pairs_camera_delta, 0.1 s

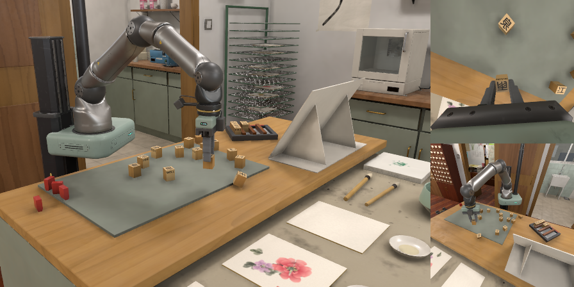R -19 34 1091, -1 95 30, 22 -29 93, 27. Base. Camera 468, 1 -95 -30

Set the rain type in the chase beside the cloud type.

position x=+11 y=-18 z=+33 rotation rx=-0.4 ry=-7.1 rz=-2.3 grip=-10 | base forward=+0 left=+0 turn_left=+0.0
